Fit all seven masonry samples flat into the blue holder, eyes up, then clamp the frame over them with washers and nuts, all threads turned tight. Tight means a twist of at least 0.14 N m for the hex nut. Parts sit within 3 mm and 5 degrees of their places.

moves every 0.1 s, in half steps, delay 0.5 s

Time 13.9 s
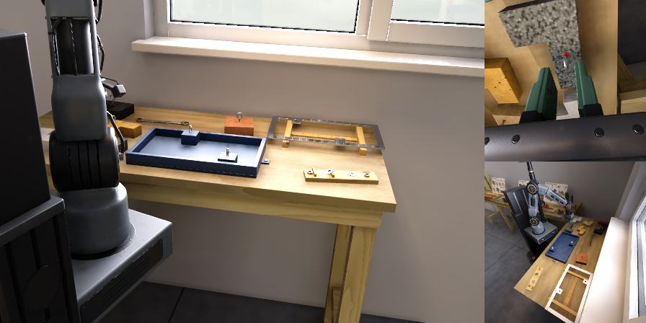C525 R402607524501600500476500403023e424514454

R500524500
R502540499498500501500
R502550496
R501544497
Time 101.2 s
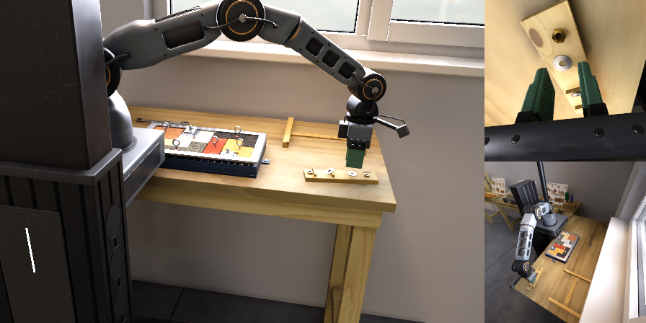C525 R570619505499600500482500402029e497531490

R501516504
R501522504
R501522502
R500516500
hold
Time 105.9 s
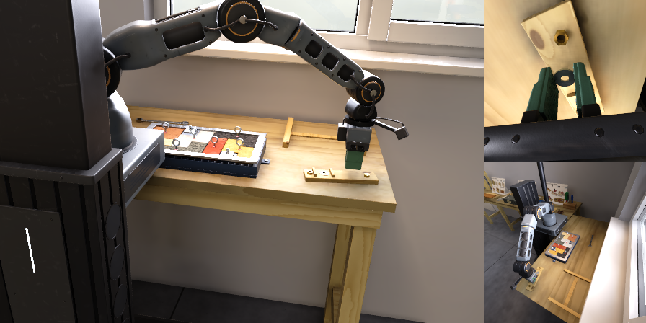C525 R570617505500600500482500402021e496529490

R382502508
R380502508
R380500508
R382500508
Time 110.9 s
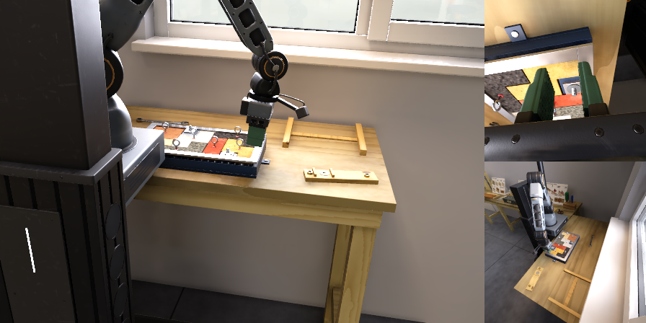C525 R512608509486599501485499401030e467493491

R548546495501498512500
R518540499
R504524501500500500500
hold
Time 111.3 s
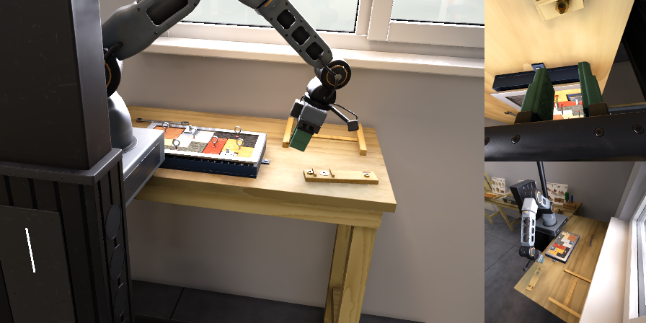C525 R537608506466594504489500401030e487512490

hold
hold
hold
R501508502
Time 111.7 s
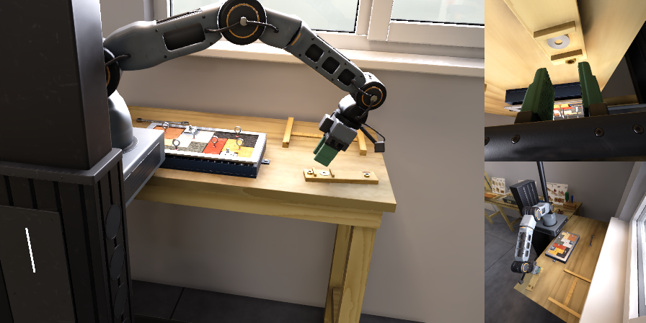C525 R549616505456590504491500400030e497532489

R501516502
R500522500
R500524500
R500514500
hold
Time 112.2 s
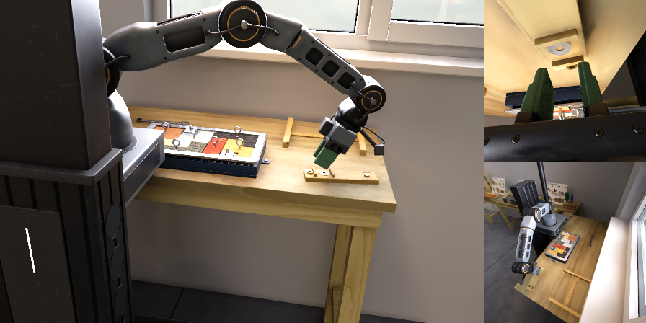C525 R550617505456590504491500400030e498533489

R500500500
hold
hold
hold
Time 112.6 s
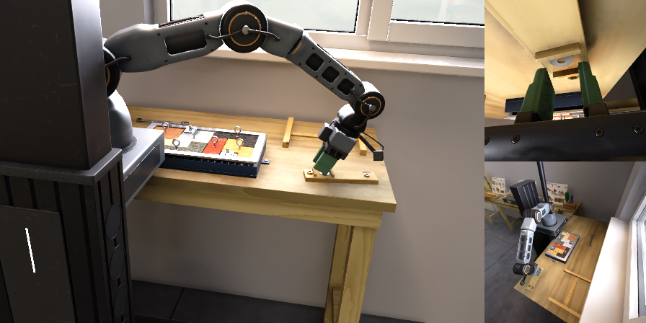C525 R550622505456590504491500400030e499536489

R500502500
hold
R500502500
R500502500
hold
R500500500
hold
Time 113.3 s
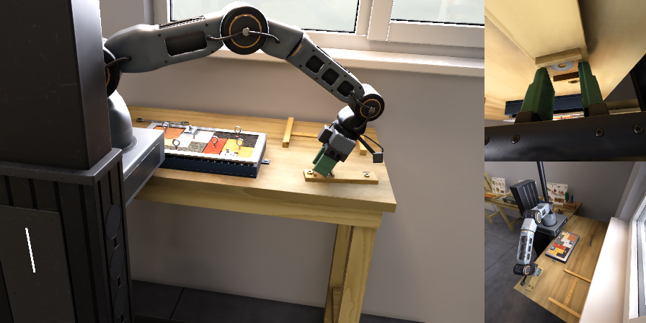C525 R550622505456590504491500400030e499537489

hold
hold
hold
hold
hold
R500500500500500500470
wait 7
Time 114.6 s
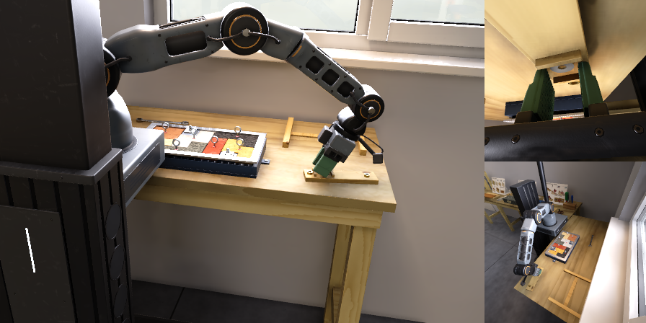C525 R550623505456590504491500400027e499537489

R498482501
R496460501
R488432508
R471418516
R438442532
R407478547
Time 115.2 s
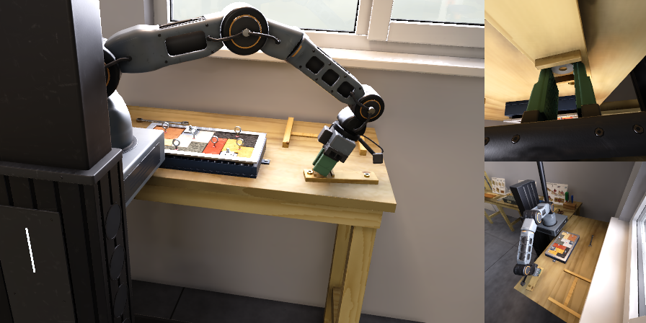C525 R550623505456590504491500400021e499537489

R393496555
R389498556
R389498556
R389500556
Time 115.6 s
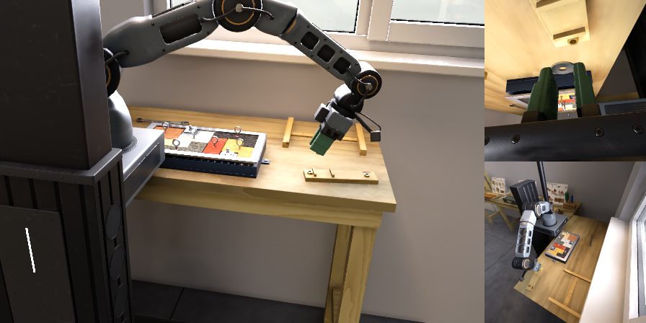C525 R545608507457590504491500400021e495526490

R389500556
R391500555501500502500
R391500557
R391500557
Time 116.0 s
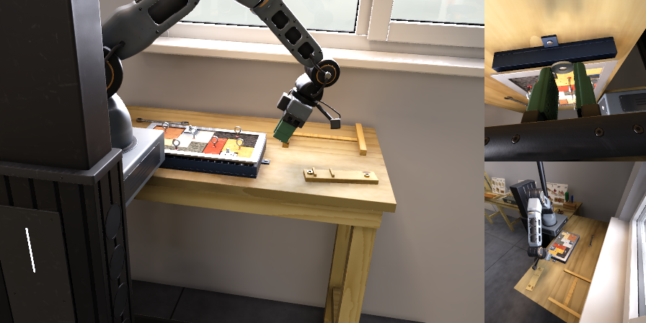C525 R521607519457590504491500400021e483509495

R389500556
R391500555
R395502554
R402504550
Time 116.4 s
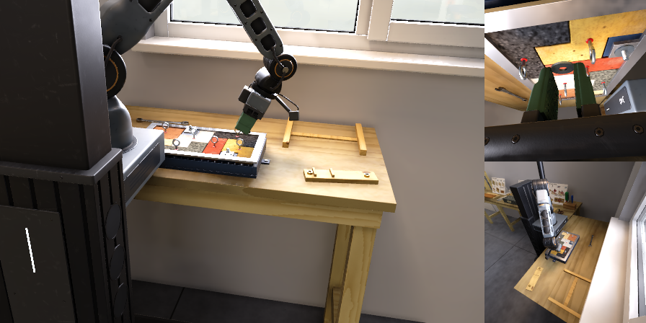C525 R497607531456590504491500400021e471500501

R431512536
R462520521
R486514510
R497504503
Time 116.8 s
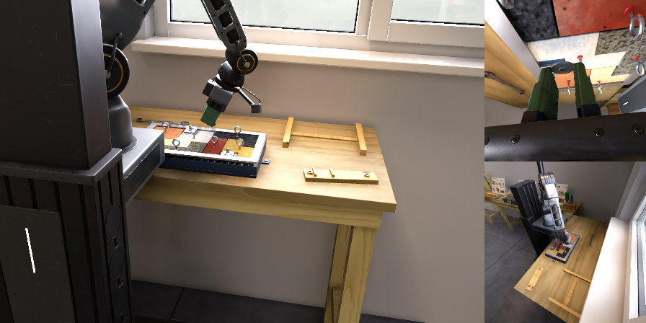C525 R473607543456590504491500400021e460494506

hold
R500500500
hold
hold
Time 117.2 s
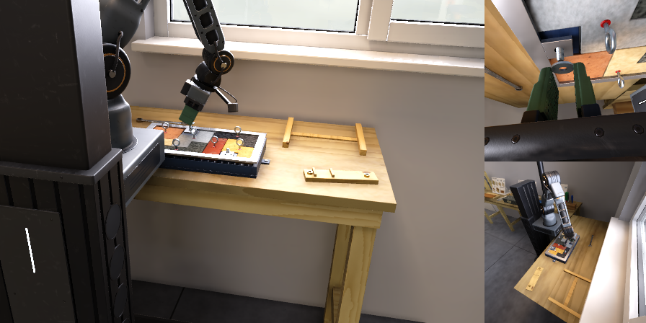C525 R461610549456590504491500400021e453493511

hold
R502502499
R504504501
R504506501
R502506501
hold
R500504500
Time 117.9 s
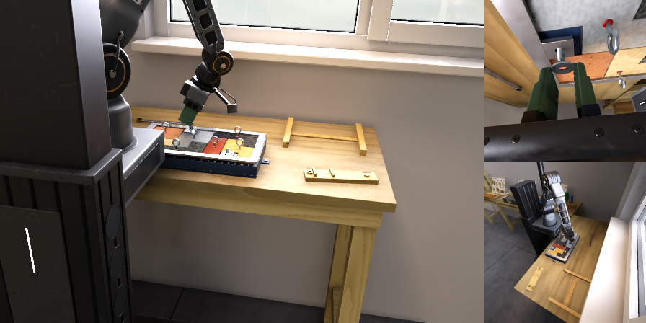C525 R460610549456590504491500400021e454494512

R500506500
R500508500
R500508500
R500508500
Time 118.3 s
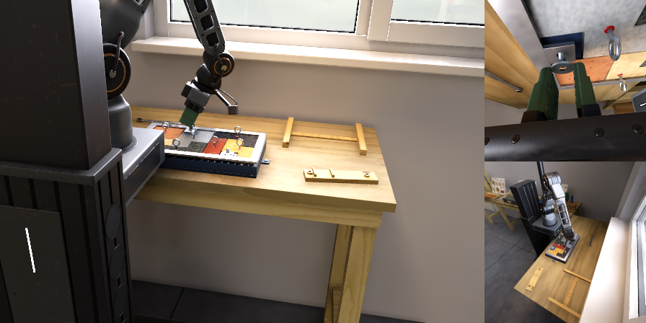C525 R461611549456590504491500400021e454494513

R500508500
R500506500
R500506500
hold
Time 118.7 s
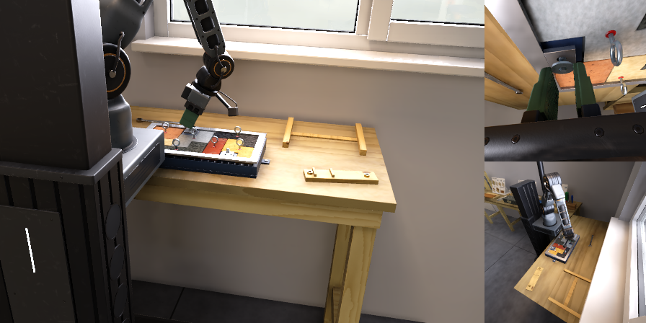C525 R461612549456590504491500400021e455495513

R500502500498500501510
R500500500500500500509
R500500500500500500500
hold
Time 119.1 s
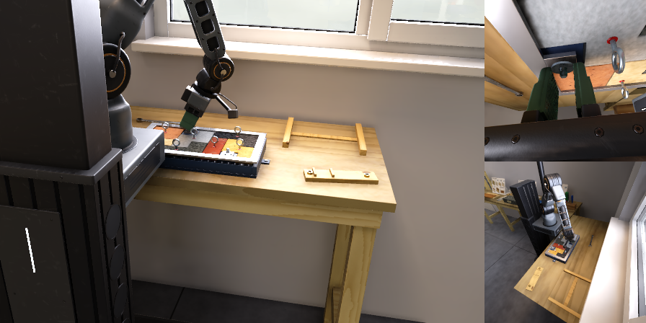C525 R461614549456590504491500400021e456496514

hold
hold
hold
hold
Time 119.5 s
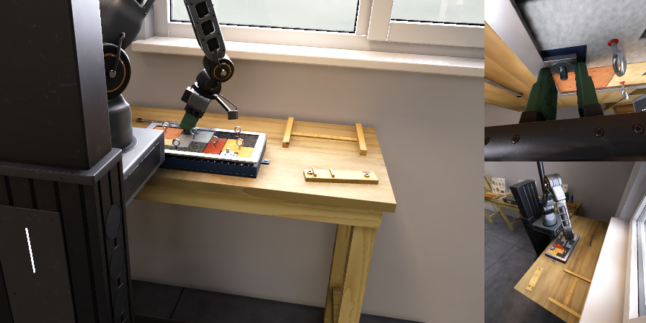C525 R461614549456590504491500400028e456497515

R500484500
R508468498500498500500
R541466482503492497500
R578474468507486494490
R601486460508478492500
R610496457509472489500
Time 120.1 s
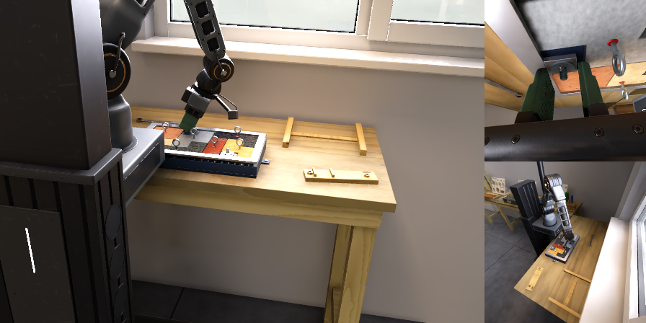C525 R461614549456590504491499400030e456497515

R614502456511470489500
R616502453513466486500
R614502454512462484500
R616502453512460484500
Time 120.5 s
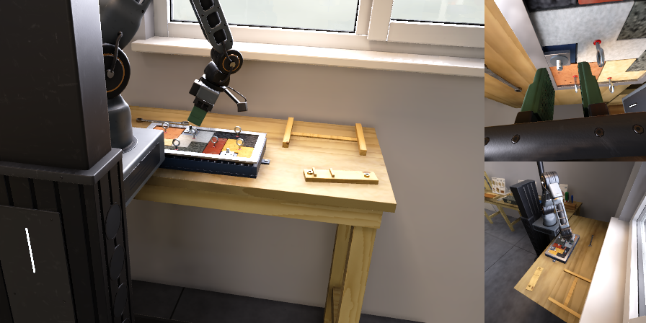C525 R470608546458591504496502400030e457494509

R616502453510458485500
R616502455510456483500
R614502456510456483500
R614502454508456483500
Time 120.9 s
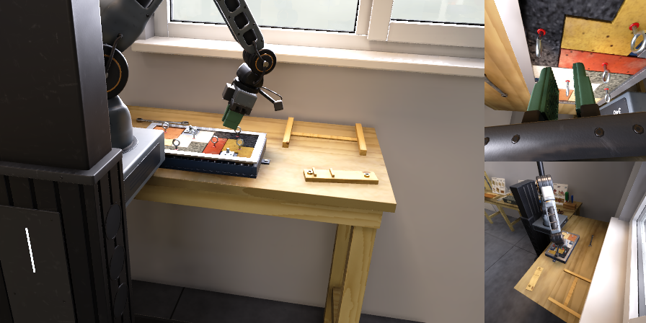C525 R494607536464593503519511402020e466497504

R616502453506456484500
R616502455505456482500
R616502455504458484500
R614502456502460485500
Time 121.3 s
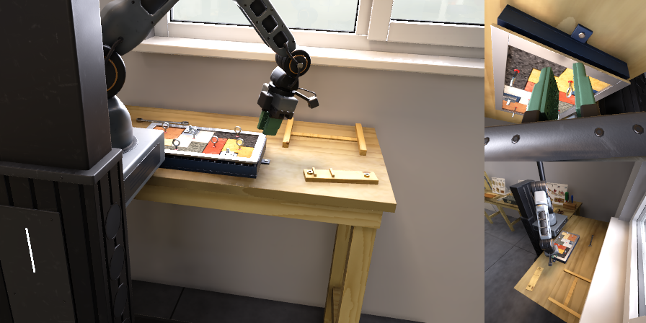C525 R519607526474597502550515414020e475502499

R614504456503462487500
R610506457503466487500
R595528461501470487500
R573552471499476490500
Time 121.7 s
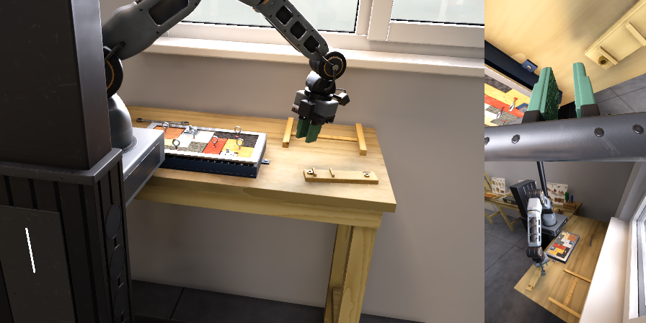C525 R544608517485599501576512436020e485511495

R541556484500482494500
R517544495501490496500
R504524501
R501510502
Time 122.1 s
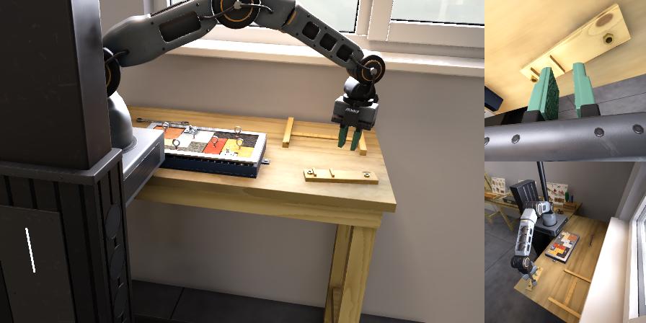C525 R569608507494600501592505460020e495527491

hold
hold
hold
R500504500
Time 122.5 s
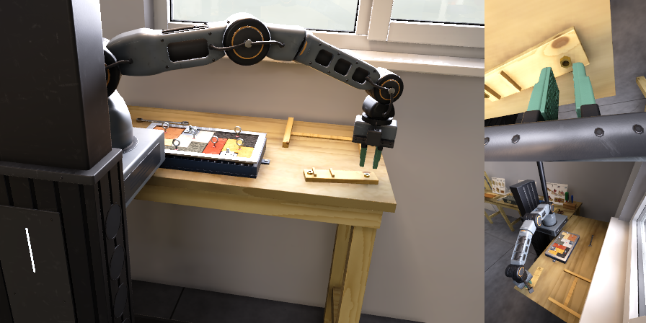C525 R579618503499600500596501473020e500543489

R501510502
R501516502
R501520502
R500520500
